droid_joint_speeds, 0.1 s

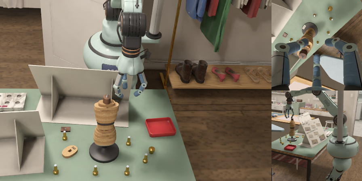R joints 1 34 69 0 72 -12, 596 -9 307, 1 1 -100, 98 18 1, 46, tips 0 -31 147, 27 16 146, -27 16 146. Torso joints 310. Base. Camera 1527 -155 991, -80 15 -58, 12 99 9

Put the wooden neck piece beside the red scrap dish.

[0.26, -0.04, -0.04, 0.03, 0.05, 0.47, 0.68, 0.000, 0.000, 0.000, 0.000, 0.000, 0.000, 0.000, 0.000, 0.000, 0.000, 0.000, 0.000, 0.00]
